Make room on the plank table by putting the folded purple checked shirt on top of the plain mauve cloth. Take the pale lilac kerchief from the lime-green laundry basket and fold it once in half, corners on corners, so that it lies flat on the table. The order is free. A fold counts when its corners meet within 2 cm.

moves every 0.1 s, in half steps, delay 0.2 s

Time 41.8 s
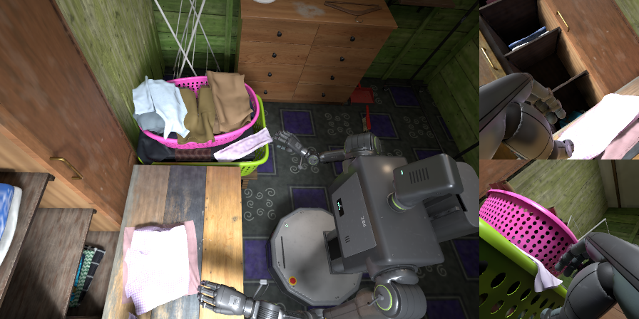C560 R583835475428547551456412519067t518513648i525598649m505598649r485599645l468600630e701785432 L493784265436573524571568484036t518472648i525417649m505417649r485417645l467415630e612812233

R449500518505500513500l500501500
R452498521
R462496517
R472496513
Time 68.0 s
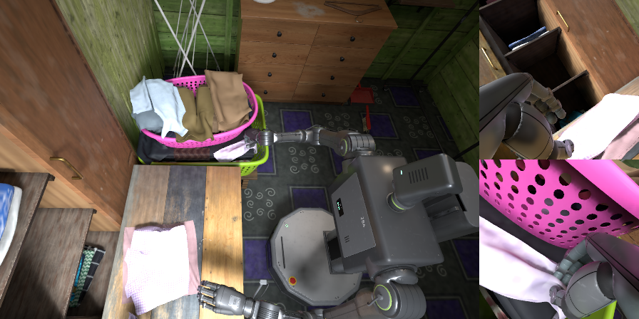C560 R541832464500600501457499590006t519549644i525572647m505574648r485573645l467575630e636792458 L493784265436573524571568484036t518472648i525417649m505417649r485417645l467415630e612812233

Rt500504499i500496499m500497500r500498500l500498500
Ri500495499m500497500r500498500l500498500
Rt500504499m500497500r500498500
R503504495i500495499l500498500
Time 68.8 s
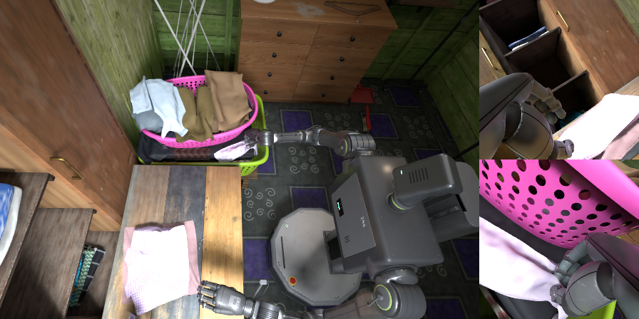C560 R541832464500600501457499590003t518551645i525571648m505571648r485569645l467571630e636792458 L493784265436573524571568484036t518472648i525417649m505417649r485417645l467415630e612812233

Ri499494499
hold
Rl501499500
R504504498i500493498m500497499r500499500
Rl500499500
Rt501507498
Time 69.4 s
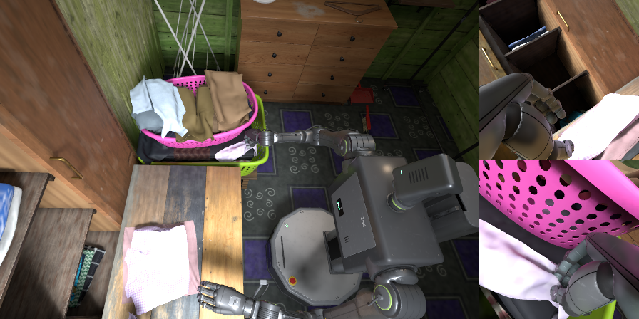C560 R541832464500600501457499590002t518551645i525570649m505570648r485567645l467569630e636792458 L493784265436573524571568484036t518472648i525417649m505417649r485417645l467415630e612812233

hold
Rr500499500
Ri499493498m500497500l500499500
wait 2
Rt501508497i500492498m500496499r500499500
hold
R505500496l500499500
R504496493r500499500
R509484487502498501500
R513470480505496503500
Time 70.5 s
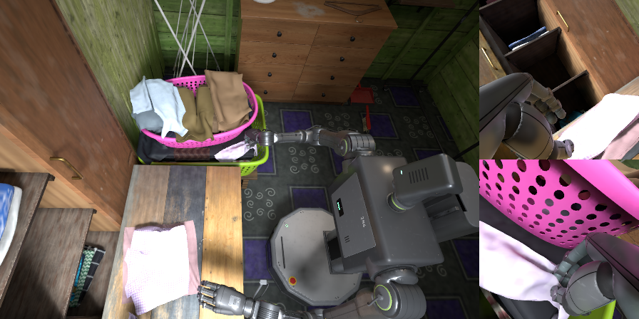C560 R541832464500600501457500590000t517551645i525569649m504569649r485565645l467568630e636792458 L493784265436573524571568484036t518472648i525417649m505417649r485417645l467415630e612812233

R517458471513490509500t502509497
R521450461523484513500
R526450455529478517500
R527452453535476519500i499493497m501496498r500499500l500499500
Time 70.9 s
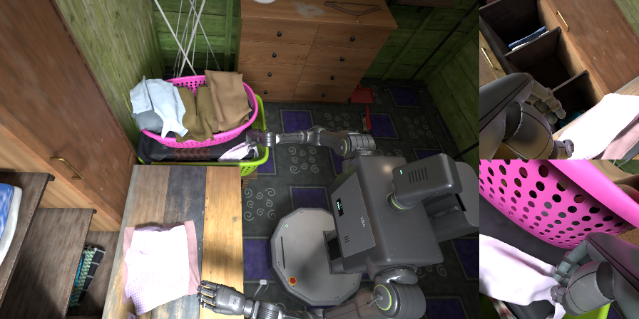C560 R543827461497600504455495589000t517551645i525568649m504568649r485565645l467567630e640793456 L493784265436573524571568484036t518472648i525417649m505417649r485417645l467415630e612812233

R525458459531478519500
R521468469526484515500
R515480481516490508500
R507490490
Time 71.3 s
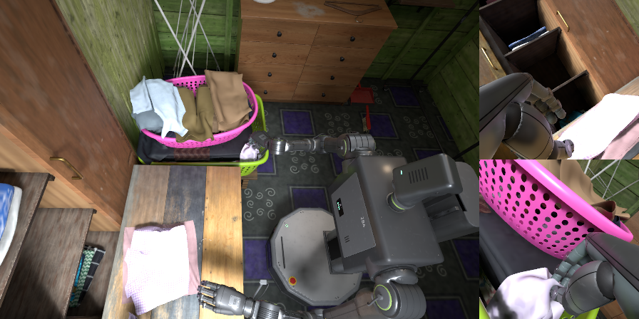C560 R547820454486597521445475580000t518551646i525569648m505568648r485564645l467566630e649801445 L493784265436573524571568484036t518472648i525417649m505417649r485417645l467415630e612812233

R502494497503498502500
hold
hold
hold
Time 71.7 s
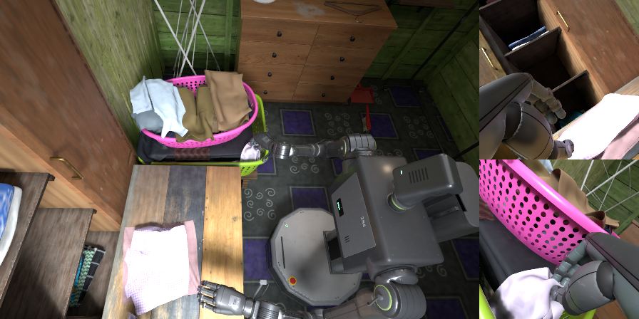C560 R547818453482595525444469577000t518551646i525569648m505568648r485564645l467566630e651802442 L493784265436573524571568484036t518472648i525417649m505417649r485417645l467415630e612812233

hold
R501494498 L501494498
R501484498e498486499 L501484498e500486500
R501468498e498470499 L501468498e500470500
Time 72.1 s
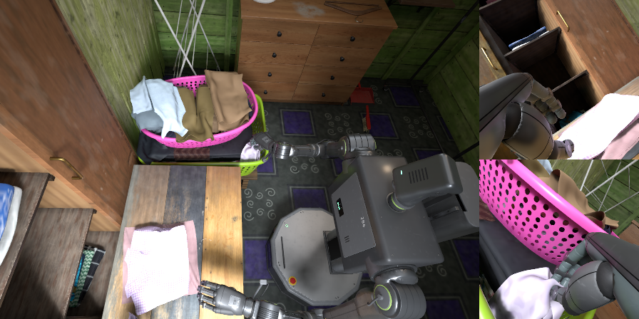C560 R547818453482595525444469577000t518551646i525569648m505568648r485564645l467566630e652802442 L493784265436573524571568484036t518472648i525417649m505417649r485417645l467415630e612812233

R500452500e499454502 L503452499e499454502
R503438499e496444507 L503438499e496446499
R503432499e493442510 L503432499e492442497
R501434498e494442506 L501434498e492442497
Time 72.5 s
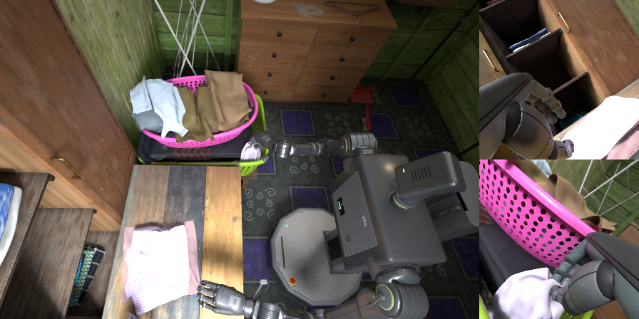C560 R547813453482595525444469577000t518551646i525569648m505568648r485564645l467566630e651796442 L493779265436573524571568484036t518472648i525417649m505417649r485417645l467415630e612806233

R501440498e496444502 L501440498e498444499
R501442498e498446499 L501444498e500444500
R501444498e498446499 L501444498e501446503
R501446498e499446497 L503446499e502446501
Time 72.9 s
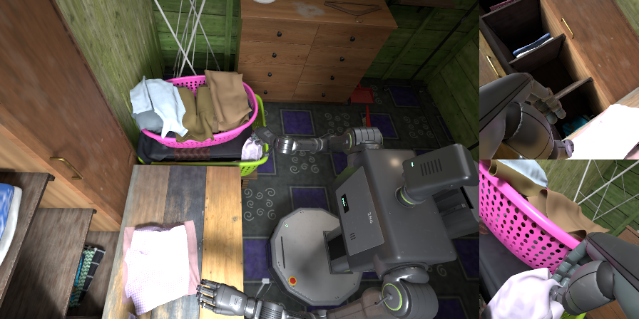C560 R547803453482595525444469577000t518551646i525569648m505568648r485564645l467566630e651786443 L493768265436573524572568484036t518472648i525417649m505417649r485417645l467415630e611797233

R501444498e498446499 L503446499e501446503
R501442498e497446501 L503444499e499446502
R503442499e499446502 L501444498e499446502
R502446501e498446499 L501446498e500446500
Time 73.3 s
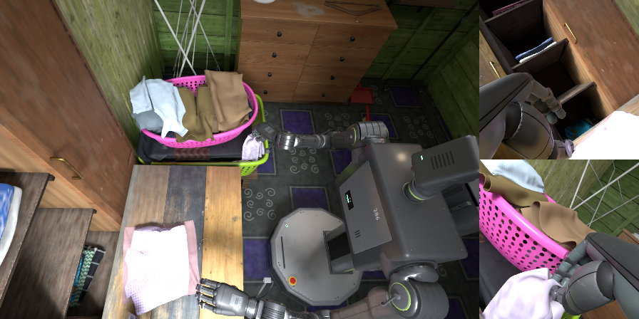C560 R547794453482595525444469577000t518551646i525569648m505568648r485564645l467566630e651778443 L493759265436573524572568484036t518472648i525417649m505417649r485417645l467415630e611788233

R502454501e503450492 L501454498e505448503
R501468498e505460489 L501468498e508458506
hold
hold
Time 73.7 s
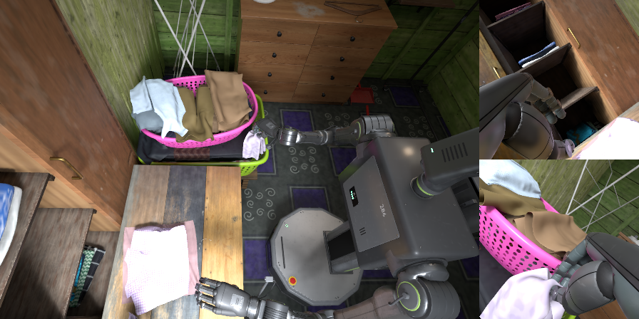C560 R547786453482595525444469577000t518551646i525569648m505568648r485564645l467566630e651769443 L493751265436573523571568484036t518472648i525417649m505417649r485417645l467415630e612780233

hold
hold
hold
hold
